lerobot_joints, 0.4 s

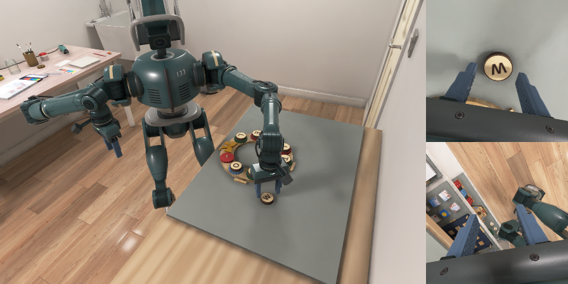R joints 99 58 -78 119 -75 105 -60, 373 -233 156, 0 0 -100, -84 -54 0, 54. L joints 91 27 -89 48 -91 92 -159, 622 260 55, 0 1 -100, -1 -100 -1, 57. Torso joints 256. Base. Camera 1196 -4 760, -78 13 -62, 21 97 -7
{"right_j1.pos": 99.4, "right_j2.pos": 58.4, "right_j3.pos": -78.3, "right_j4.pos": 119.2, "right_j5.pos": -75.5, "right_j6.pos": 104.5, "right_j7.pos": -59.7, "right_grip.pos": 49, "left_j1.pos": 90.8, "left_j2.pos": 26.7, "left_j3.pos": -89.0, "left_j4.pos": 48.4, "left_j5.pos": -90.9, "left_j6.pos": 91.5, "left_j7.pos": -158.7, "left_grip.pos": 52, "t1.pos": 255.5, "forward.pos": 0.0, "left.pos": 0.0, "turn_left.pos": 0.0}

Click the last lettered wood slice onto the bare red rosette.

{"right_j1.pos": 99.4, "right_j2.pos": 58.4, "right_j3.pos": -78.3, "right_j4.pos": 119.2, "right_j5.pos": -75.5, "right_j6.pos": 104.5, "right_j7.pos": -59.7, "right_grip.pos": 49, "left_j1.pos": 88.6, "left_j2.pos": 26.2, "left_j3.pos": -89.4, "left_j4.pos": 47.8, "left_j5.pos": -91.5, "left_j6.pos": 89.2, "left_j7.pos": -158.8, "left_grip.pos": 52, "t1.pos": 255.5, "forward.pos": 0.0, "left.pos": -0.1, "turn_left.pos": 0.0}
